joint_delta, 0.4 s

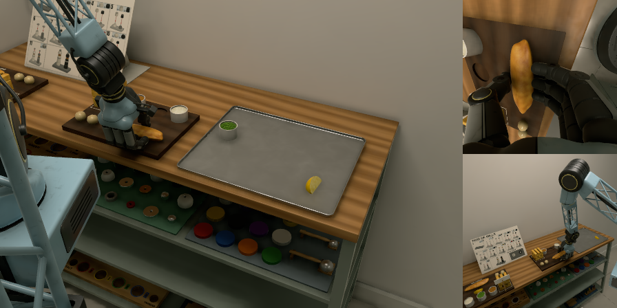R joints -28 46 -34 134 124 21 78, 588 -42 889, 29 -8 -95, -92 24 -30, 38, tips 0 -68 180, 30 -7 165, 0 -6 165, -30 -5 166. Torso joints 607. Camera -404 -406 1600, 80 8 -60, 10 -99 1

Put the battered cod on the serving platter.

R491510491502517511489485t500506501i500498499m500497498r500497498
